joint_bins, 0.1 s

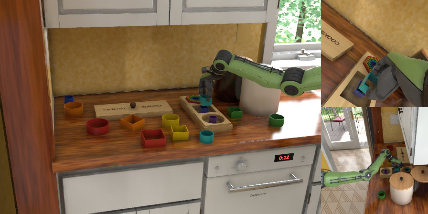R joints 47 44 51 -83 52, 541 -649 90, 0 0 -100, 15 -99 0, 38, tips 16 19 125, 24 72 125, 7 70 126, -10 43 55. Torso joints 750. Base. Camera 998 884 710, -15 -91 -39, -99 15 2

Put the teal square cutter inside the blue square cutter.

128 128 129 128 128 61 128 128 128 128 128 128 128 128 128 128 128 128 128 128 128 128
